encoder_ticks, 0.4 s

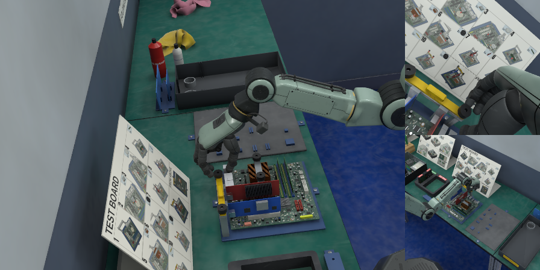R joints -5 22 88 5 -74 -7, 715 91 108, 0 0 -100, 98 21 0, 31, tips 20 32 149, 31 83 150, 8 81 150, -13 48 79. Torso joints 709. Base. Camera 491 1069 991, 20 -77 -61, -98 -16 -12
1991,2299,3055,2103,1210,1967,31,20,32,149,31,83,150,8,81,150,-13,48,79,709,0,0,2048

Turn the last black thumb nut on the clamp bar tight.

1961,2325,3014,2082,1226,1997,29,19,31,148,31,81,150,8,80,150,-13,48,80,709,0,0,2048
